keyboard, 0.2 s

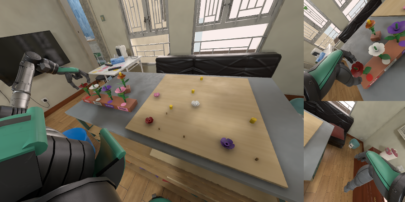R 498 81 -42, 0 100 0, 70 0 72, 96, tips 15 -12 123, 21 106 124, 4 106 125, -13 107 122, -28 104 102. L -477 243 555, 4 100 8, -62 9 -78, 58, tips 16 -10 124, 24 -83 126, 6 -83 125, -10 -41 64, -22 -40 58. Base. Head 45 30. Camera 1216, -10 62 78, 99 16 0

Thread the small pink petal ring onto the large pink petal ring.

L> d7 r15 x7 thumb -1 -6 0 index 0 5 0 middle 0 5 0 ring 0 0 1
